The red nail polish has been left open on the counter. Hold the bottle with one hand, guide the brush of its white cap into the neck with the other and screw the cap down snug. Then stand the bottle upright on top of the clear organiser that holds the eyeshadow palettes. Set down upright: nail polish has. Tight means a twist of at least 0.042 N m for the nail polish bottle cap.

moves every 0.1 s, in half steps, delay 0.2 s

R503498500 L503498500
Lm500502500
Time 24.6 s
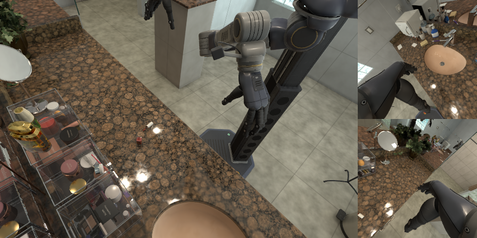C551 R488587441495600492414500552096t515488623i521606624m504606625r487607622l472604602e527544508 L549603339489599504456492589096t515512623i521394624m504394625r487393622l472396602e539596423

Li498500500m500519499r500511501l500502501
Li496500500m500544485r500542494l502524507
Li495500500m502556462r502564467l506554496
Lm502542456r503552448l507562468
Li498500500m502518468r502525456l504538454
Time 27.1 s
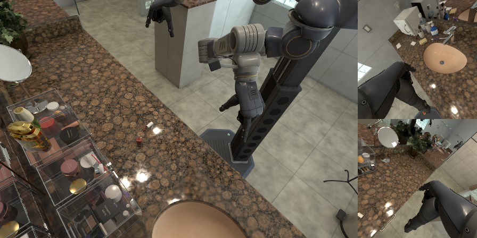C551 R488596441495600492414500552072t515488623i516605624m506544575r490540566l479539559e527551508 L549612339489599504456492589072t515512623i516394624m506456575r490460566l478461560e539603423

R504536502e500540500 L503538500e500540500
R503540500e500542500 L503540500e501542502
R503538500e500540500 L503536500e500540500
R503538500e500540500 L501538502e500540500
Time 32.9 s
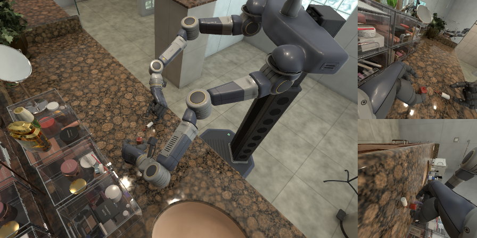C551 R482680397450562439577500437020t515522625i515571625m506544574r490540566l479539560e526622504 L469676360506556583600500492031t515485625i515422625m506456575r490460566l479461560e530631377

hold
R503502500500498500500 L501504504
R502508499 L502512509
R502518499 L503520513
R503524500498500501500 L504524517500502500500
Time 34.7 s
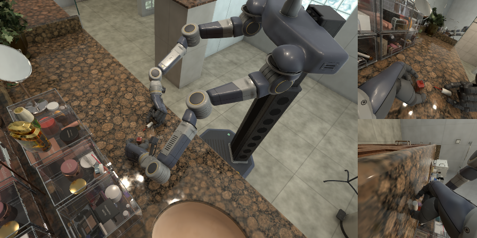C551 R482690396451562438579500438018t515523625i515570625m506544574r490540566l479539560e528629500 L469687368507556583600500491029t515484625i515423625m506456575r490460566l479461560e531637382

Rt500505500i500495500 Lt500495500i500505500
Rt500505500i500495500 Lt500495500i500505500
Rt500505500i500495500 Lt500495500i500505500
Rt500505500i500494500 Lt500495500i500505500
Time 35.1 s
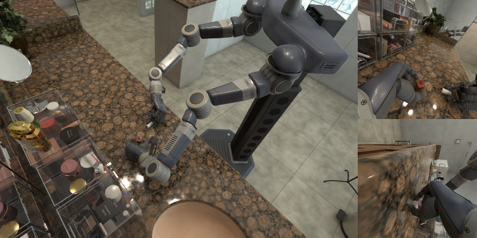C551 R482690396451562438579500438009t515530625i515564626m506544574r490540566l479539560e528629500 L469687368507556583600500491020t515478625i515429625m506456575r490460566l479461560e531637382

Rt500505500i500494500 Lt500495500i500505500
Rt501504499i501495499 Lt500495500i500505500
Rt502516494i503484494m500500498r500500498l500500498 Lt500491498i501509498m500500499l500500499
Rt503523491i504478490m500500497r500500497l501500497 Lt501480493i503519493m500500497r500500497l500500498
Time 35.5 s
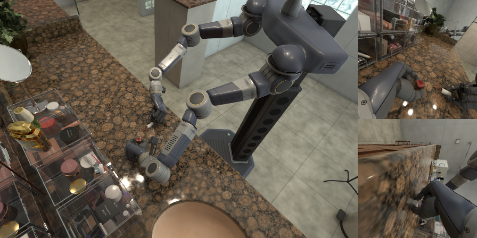C551 R482690396451562438579500438004t515533625i515561627m506544574r490540566l479539560e528629500 L469687368507556583600500491014t515473625i515433626m506456575r490460566l479461560e531637382

Rt502516494i503484494 Lt503470488i505529487l501500497
R501494502t501513495i502487495m500500497r500500497l501501497 L504492505t503470487i505529487m500500497r500500497
R503486503500502500500m500500497r500500497 L509484508t504469488i505529488m500500497r500500497l501499497
R504472502501508489500m500500497l501500498 L518478519500502500500t503470488m500500497r500500497
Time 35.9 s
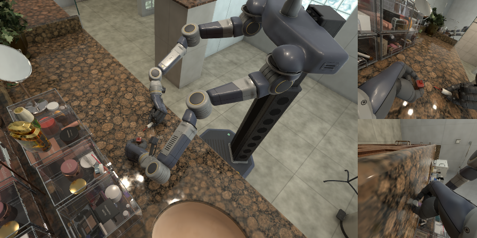C551 R482690396451562438579500438002t515534624i516559626m506544572r490540564l479539557e528629500 L469687368507556583600500491010t515471624i516436625m506456572r490460563l479461557e531637382

R501458502507516474500m500500497r500500497l500500498 L529474533500504500500m500500497r500500497l500500498
R501448502513526456500 L541478544500504500500m500500497r500500497l500500498e494496559
R504442502516536441500t502514496m500500497r500501497l500500498 L549484550500504500500e499498565
R504438502518540431500 L553490555500506500500m500500497r500499498l500499498
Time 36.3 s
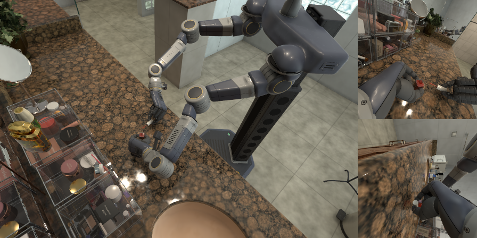C551 R482684396455570445572492431002t515534624i516559625m506544568r490540560l479540554e526624500 L474682373509556583599500490010t515471624i515435625m506456568r490460560l479460555e530637389

R504438505520542430500m500500497r500501497l500501498 L554494557500506500500
R506442508520542430500 L554500557500506500500m500500497r500499498l500499498
R508444509519544428500m500500497r500501498 L552504558502506499500
R513448510519544428500 L549510553502506499500
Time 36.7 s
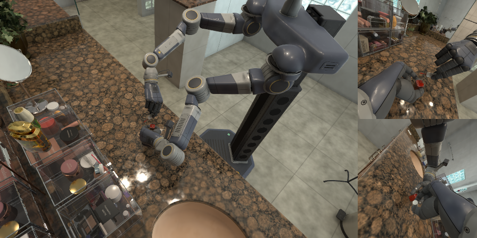C551 R483672398484593466539474412003t515534624i516559625m507544565r490541557l479540552e525610495 L485681384511556582599500487010t515471624i515435625m507456565r490460558l479460552e531638404

R520454512520542430500m500501499r499502499l500501499 L542516546500506500500m500499499r500498499l500499499e517510540
R529470510520542432500 L530518530
R535488502518540434500 L517518517
R532508495514534442500 L508516506
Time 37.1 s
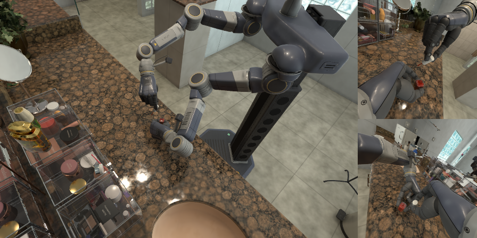C551 R488662400526594478495479402003t515534624i516559625m507545563r490543556l478541551e525602490 L495684395514556582598500483010t515471624i515435625m507455563r490458556l478459551e536641416

R523520487513528453500 L503512503
R516520487509518472500 L501506502
R511514491
R507506496
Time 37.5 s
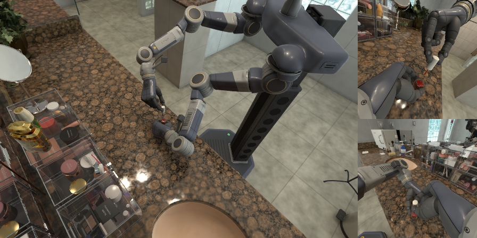C551 R494664398556580478467497406003t515534624i516559625m507545563r490543556l478542551e525603487 L496687396515556582598500482011t515471624i515435625m507455563r490458556l478458551e537642417

R504502499500500500500
hold
R503498503
hold
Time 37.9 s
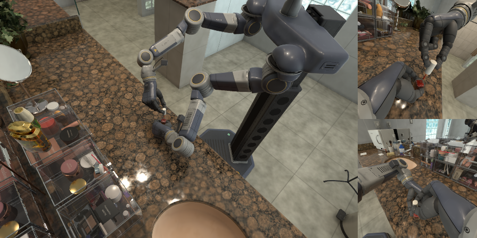C551 R495665397557579478466498406003t515534624i516559625m507545563r490543556l478542551e525605486 L496687396514556582598500482011t515471624i515435625m507455563r490458556l478458551e537642417

hold
R503502503498500501500
R503504503497500503500
R503506503496500501500
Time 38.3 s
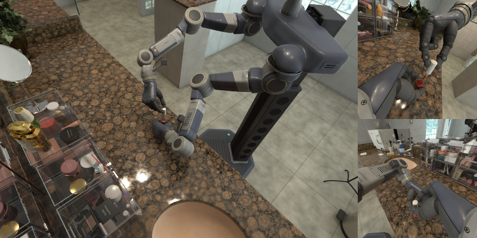C551 R495665397557579478466498406003t515534624i516559625m507545563r490543556l478542551e525605486 L496687396514556582598500482011t515471624i515435625m507455563r490458556l478458551e537642417

R501508504494500502500
R501512504
R503516503
R503518500
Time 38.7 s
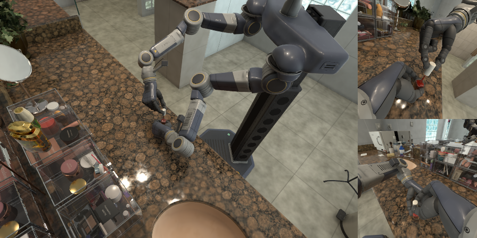C551 R495667398556579475466495406003t515534624i516559625m507545563r490543556l478542551e525606488 L496687396514556582598500482011t515471624i515435625m507455563r490458556l478458551e537642417

R503520500
R501520502
R503520503
R504516502
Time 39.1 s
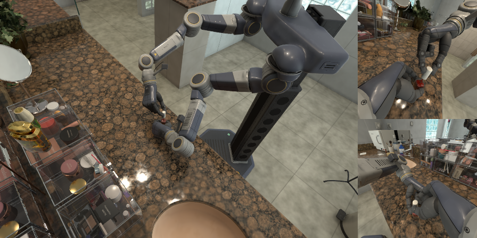C551 R495671398556579475466495406003t515534624i516559625m507545563r490543556l478542551e525609487 L496687396514556582598500482011t515471624i515435625m507455563r490458556l478458551e537642417

R503510500
R503508500
R503508500
R503506503
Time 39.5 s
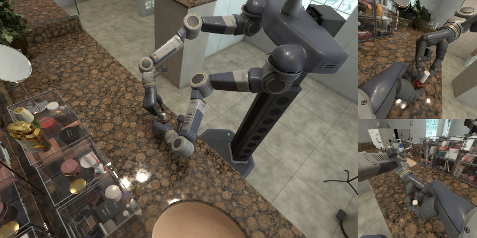C551 R495675398556579475466494406003t515534624i516559625m507545563r490543556l478542551e525612487 L496687396514556582598500482011t515471624i515435625m507455563r490458556l478458551e537642417

R503502503
R503502503
hold
R501502502t502516494i503484494
Rt502519493i503481492
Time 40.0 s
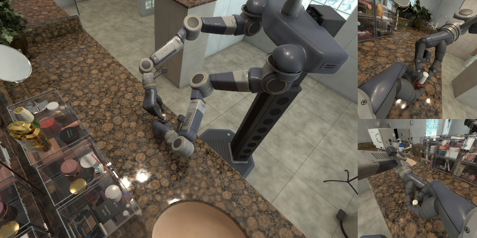C551 R495676398556579475466494406003t515535624i516560625m507545563r490543556l478542551e526613486 L496687397515556582598500482011t515471624i515435625m507455563r490458556l478458551e537642417

R503502503t503523491i504478491
Rt503525490i505475489
Rt504529487i506472486
R503502503500512500500t503529487
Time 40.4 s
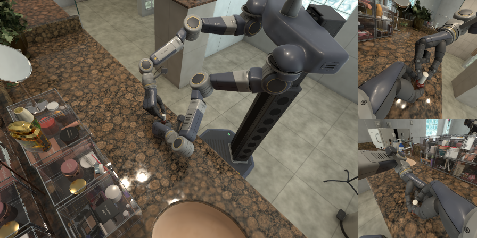C551 R495676398556579475466494406002t516535624i516559625m507545563r490543556l478542551e526613486 L496687397515556582598500482011t515471624i515435625m507455563r490458556l478458551e537642417

R504502505500526500500e493474545 L502502499500496500500
R505502506501542502500 L503502500500494500500
R506502508501554502500 L503502500499492498500
R508502506500562500500 L503502500499492498500
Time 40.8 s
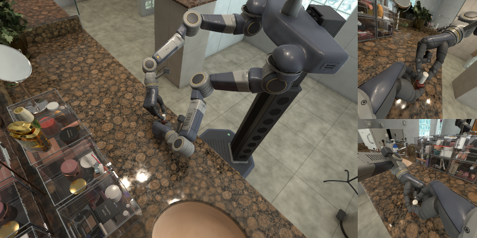C551 R495676398552579468454494411002t516535624i516559625m507545563r490543556l478542551e525610491 L496687396513556582599501484011t515471624i515435625m507455563r490458556l478458551e537642417

R509502505500564500500 L503502500500492500500
R509500505500562500500 L504502499500492500500
R508502504499562498500e508446475 L504502499499492498500
R507502502500554500500e507464471 L503502500499492498500
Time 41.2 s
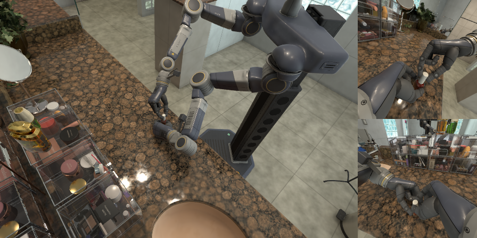C551 R495676398533579448420494440002t515535624i516559625m507545563r490543556l478542551e525598501 L496687396509556583599500489011t515471624i515435625m507455563r490458556l478458551e538642419

R507502505501542502500 L503504500500494500500i506530487r499499500
R505502503501524502500 L501504502500496500500
hold
hold
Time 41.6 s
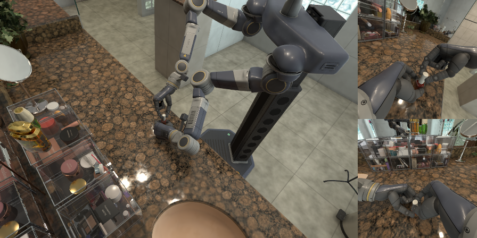C551 R496676398512579440404494472002t516535624i516559625m507545563r490543556l478542551e526590497 L496687396505555583600501494011t516471624i515435625m507455563r490457556l478458551e538642421

hold
Le514522501
Le533550502
Le546564499
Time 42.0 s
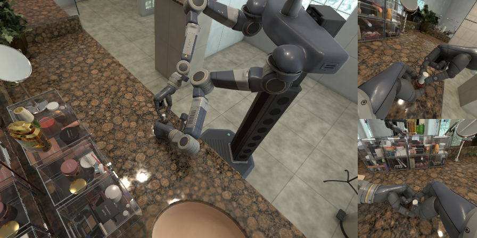C551 R496676398511579440404494474002t516535624i516559625m507545563r490543556l478542551e526590496 L496687397504556583600501494011t516471624i515435625m507455563r490457556l478458551e538642421

Le551566492
Le554564487
Le554562481
R501502502 Le555560476
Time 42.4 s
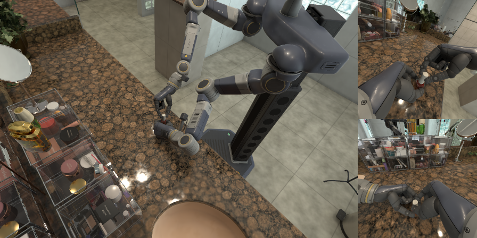C551 R496676398511579440404494474002t516535624i516559625m507545563r490543556l478542551e526590496 L496687396505556583600500494011t516471624i515435625m507455563r490457556l478458551e547654421

L502502499e556556470
Le555550466
Le552544463
Le550538460
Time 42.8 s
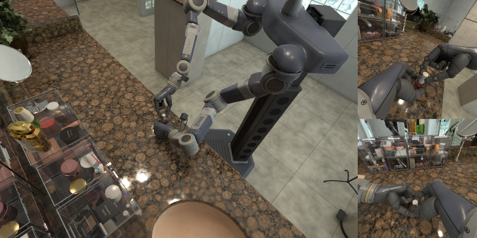C551 R496676398511579440404494474002t516535624i516559625m507545563r490543556l478542551e526590496 L496687396505556583600500494011t516471624i515435625m507455563r490457556l478458551e558666416

Le548534458
Le541526462
L503504500
hold
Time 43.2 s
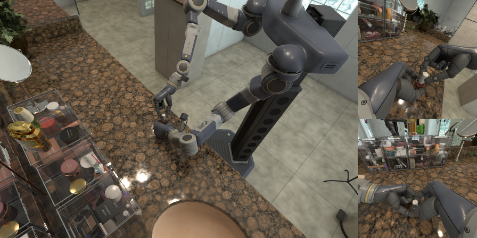C551 R496676398511579440404494474002t516535624i516559625m507545563r490543556l478542551e526590496 L496687396505556583600500494011t516471624i515435625m507455563r490457556l478458551e569674407

hold
R503502500499522498500e498512494
R507502499499548498500e494530487
R509502498500566500500e495540465 Lt502471489
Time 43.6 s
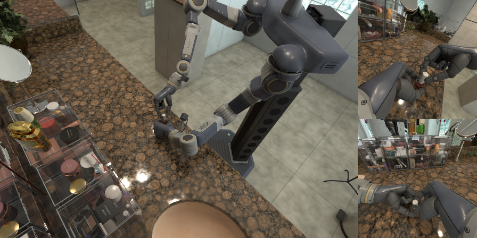C551 R496676398510579439403494476002t516535624i516559625m507545563r490543556l478542551e526590496 L496687396504556583600501494011t516471624i515435625m507455563r490457556l478458551e572676405

R510502497502578499500e501540432
R511500494500586500500e507554414
R510500490500594500500e515594405 Le502500499
R508500491500596500500e530610401
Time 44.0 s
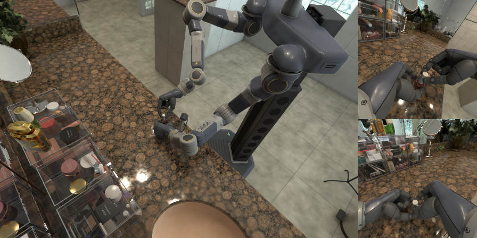C551 R496676398480579442404495527002t515535624i516559625m507545563r490543556l478542551e526596488 L496687396504556583600501495011t516471624i515435625m507455563r490457556l478458551e572676405

R506502495500592500500
R506502495500584500500
R503502495500572500500
R503502497500552500500
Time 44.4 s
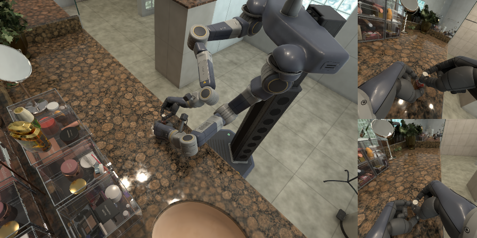C551 R496676397448579468442495582002t515535624i516559625m507545563r490543556l478542551e532615467 L496687396504556583600501495011t516471624i515435625m507455563r490457556l478458551e572676404

R503502500498526501500
hold
R498502504500500500500
hold
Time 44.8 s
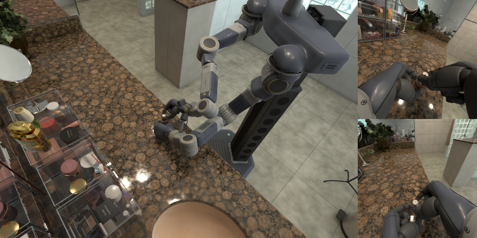C551 R497676397440579486471495596002t515535624i516559625m507545563r490543556l478542551e543620451 L496687396504556583600501494011t516471624i515435625m507455563r490457556l478458551e572676404

hold
R500502500t501518493i503482493
Rt500503499i500497499 Lt501471489
Rt500499500i500501500
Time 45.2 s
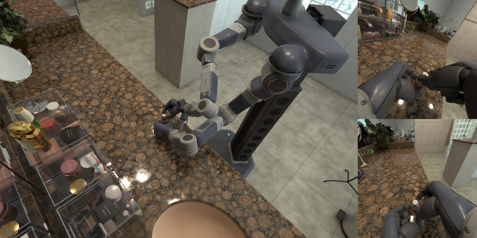C551 R497676397440579486471495596002t515535624i516559625m507545563r490543556l478542551e543620451 L496687396504556583600501494011t516471624i515435625m507455563r490457556l478458551e572676405

Rt500498500i500502500
Rt500497500i500503500
Rt500494500i500505500m500500502r500499501l500499501
Rt500494500i499506500m500501504r500499502
Rt500496500i499503500m500499505r500498506l501498505
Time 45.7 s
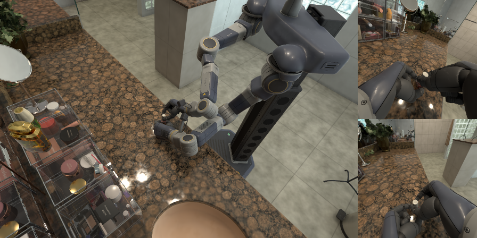C551 R497677397440579486471495596006t515532624i516562625m507545563r490543556l478542551e543620451 L496687396504556583600501494011t516471624i515435625m507455563r490457556l478458551e572676404

Rt500499500m500498507r500499504l501499504
Rr501497504l501499506
R500498503500496500500m500500505r500499505
R500498503499484498500m500500502l501499504
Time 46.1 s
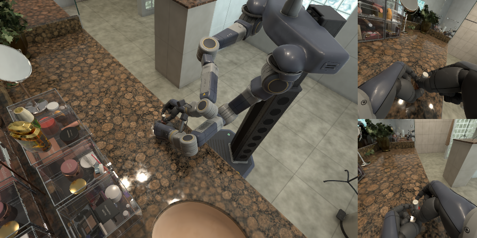C551 R497677397440579486471495595014t515527624i515567625m507544569r490541560l478540555e543620451 L496687396504556583600501495011t516471624i515435625m507455563r490457556l478458551e572676404

R499498506499466496500m499500502l500500502e460480548
R496496508502444493500
R494494512504424489500r500500501
R492494512506408488500m500500501e441462628
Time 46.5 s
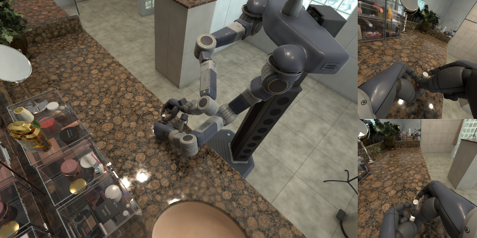C551 R496677397444580478458496591013t515527624i515567625m507543573r490540565l479539559e538618457 L496687396504556583600501495011t516471624i515435625m507455563r490457556l478458551e572676405

R492496509510400490500e455456632
R494496505511396491500e470458622
R493494501512400493500e486464607
R494494499512412496500e495466576
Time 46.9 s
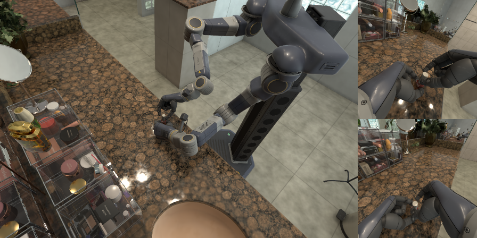C551 R495676398474585455412497547013t515527624i515566625m506543574r490540566l478539560e526610482 L496687396504556583600500495011t515471624i515436625m507455563r490457556l478458551e572676404

R495496497510424500500e500462541
R493496495508432501500e502460519
R495496497507444502500e502472506
R496496495505452503500
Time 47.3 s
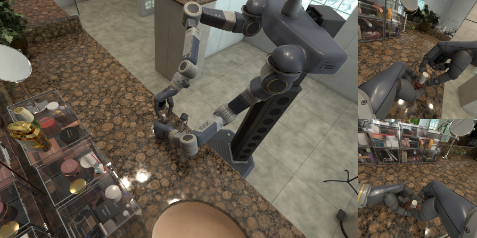C551 R496676398508590457402500482013t515527624i515566625m506543574r490540566l478539560e525602498 L496687396504556583600500495011t515471624i515435625m507455563r490457556l478458551e572676404

R497496497504456505500
R499496496504456505500
R500498497505452503500e499576514
R500498497505446506500e502600506
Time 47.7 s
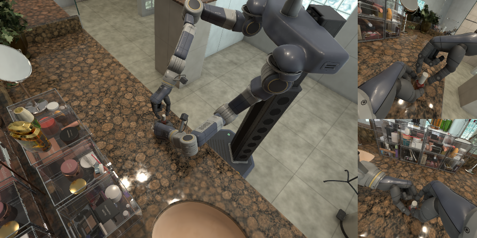C551 R495675398521592467416500446013t515527624i515566625m506543574r490540566l478539560e525600500 L496687396504556583600500495011t515471624i515435625m507455563r490457556l478458551e572676404

R500500497504440507500e508598488
R502500496505438509500e510578461
R503500495506430511500
R505500496504420512500
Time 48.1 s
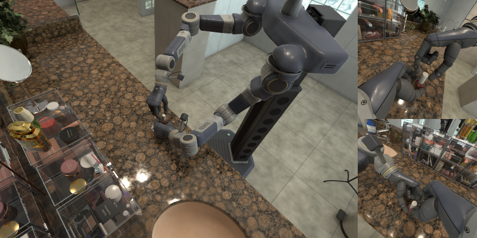C551 R494675397528594480443499418013t515527624i515566625m506543574r490540566l478539560e525618501 L496687396504556583600501495011t515471624i515436625m507455563r490457556l478458551e572676404

R505498496500430510500
R506498498501450507500
R503498500501474504500
R501498502500490503500
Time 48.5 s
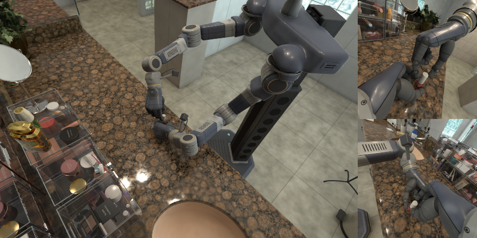C551 R495675397528596497492499400013t515527624i515566625m506543574r490540566l478539560e527623485 L496687396504556583600500495011t515471624i515436625m507455563r490457556l478458551e572676404

hold
hold
hold
hold
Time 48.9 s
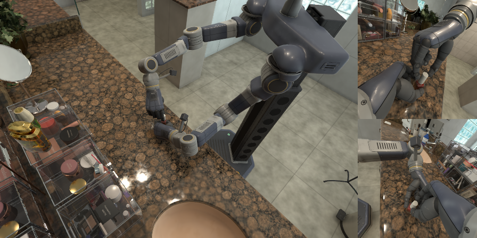C551 R495675397526597501504499400013t515527624i515566625m506543574r490540566l478539560e528622480 L496687396504556583600500495011t515471624i515436625m507455563r490457556l478458551e572676404

R501500502
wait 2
Rt500502500i500498500
Rt500504500i501495500
Rt500504500
Rt500504500i501495500 Lt500471489i506531487
Rt500504500i500496500
Rt500504500i500496500
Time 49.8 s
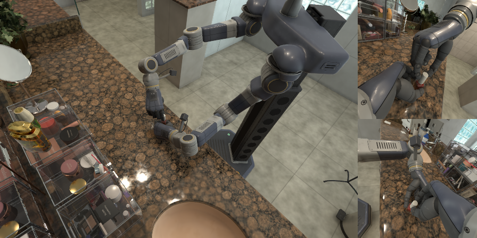C551 R495675397526597501504500400008t515530624i516563625m506543574r490540566l478539560e528622480 L496687396504556583600500495011t515471624i515436625m507455563r490457556l478458551e572676404

Rt500499500i500495500
Rt500504499i500496499
Rt501510497i502491497m500500497r500501498l501500498
Rt501516495i502487494r500500497
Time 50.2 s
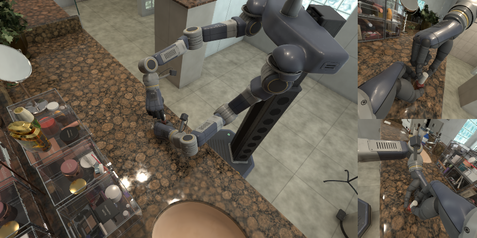C551 R495675397526597501504499400005t515531625i516559626m506543574r490540566l478539560e528622480 L496687396504556583600500495011t515471624i515436625m507455563r490457556l478458551e572676404

R503500503500502500500t501516495i502486495m500500497l501500497
R503500503500514500500t501516495i502485495m500500497r500500497
R503498503500530500500t502516495i503485495m500500497r500500497l501500498
R503500503500550500500i503484494m500500497l501500498e489502569
R502500506500566500500t503517495m500500497r500500497l500500498
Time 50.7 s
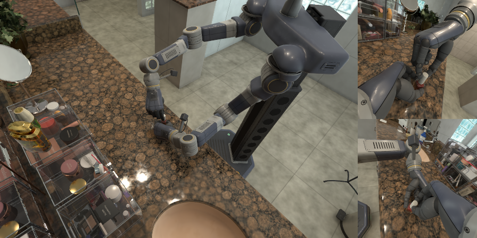C551 R495675397526597499496500400002t515533624i516558625m506544570r490540562l479539556e528623482 L496687396504556583600500495011t515471624i515436625m507455563r490457556l478458551e572676404

R504500505500572500500t503517494m500500497l500500498
R504500505500570500500m500500497r500501497l500500498e491462543
R505500503499566498500m500500497l500501498
R505500503499564498500e497478513
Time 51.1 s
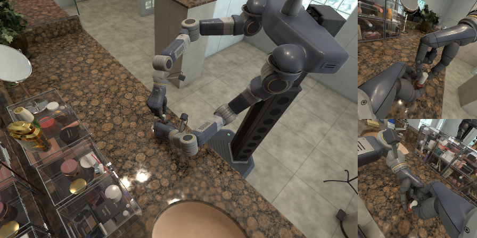C551 R495676397522597488451500413002t515533624i517558625m506544567r490540559l479539554e526621497 L496687396504556583600500495011t515471624i515436625m507455563r490457556l478458551e572676404

R507500502499566498500m500501498r500501498l500501498e502512499
R506500501499568498500e506542485
R506500501500572500500e510556471
R504500502500584500500m500501499r499502499l500501499
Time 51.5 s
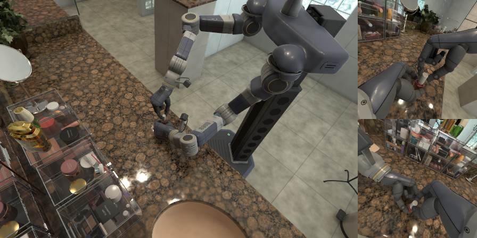C551 R495676398514597478416500446002t514534624i517558625m506544564r490541557l478541552e525616501 L496687396504556583600500495011t515471624i515436625m507455563r490457556l478458551e572676404

R506500501499598498500
R506500501500604497500e515506398
R506500501502608499500
R507500499502606499500e534488377
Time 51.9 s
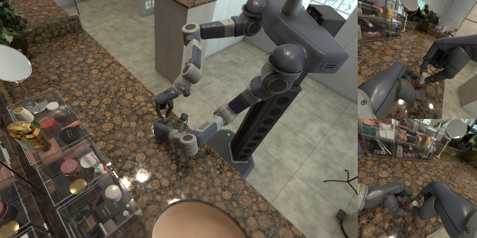C551 R496676398498596473400500508003t514533624i517558625m506545563r490543556l478542551e527624491 L496687396504556583600500495011t515471624i515436625m507455563r490457556l478458551e572676404

R507500499502600499500t505517495
R506500501502580499500
R505500503502556499500 L504504505
R504500505502532499500
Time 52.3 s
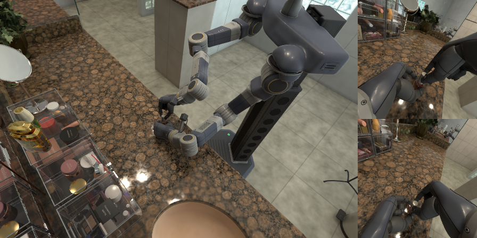C551 R496676397481596481431500573003t513533624i516558625m506546563r490543556l478542550e534623467 L496687396504556583600500495010t515471624i515435625m507455563r490457556l478458551e572676404

hold
Rt506517494i502485494
hold
Rt505515495i502487495
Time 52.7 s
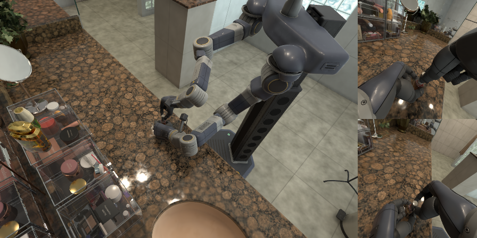C551 R496676397477596486446500584003t514533624i516558625m506546563r490543556l478542550e539623457 L496687396504556583600500495010t515471624i515435625m507455563r490457556l478458551e571676404

Rt502506498i501494498
Rt499499500i501500500
Rt499498500i500502500
Rt500497500i500503500
